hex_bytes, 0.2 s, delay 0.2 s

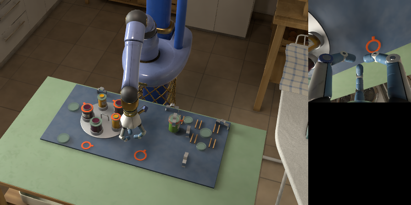R -60 1447 1192, 3 100 -8, 27 -9 -96, 21, tips 0 -19 133, 16 10 132, -16 9 133. Base. Camera 1537, 2 72 70, 100 -3 0

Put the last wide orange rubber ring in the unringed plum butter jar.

87D9488ED87C8127D1DA1800800800800800800800800800800800800
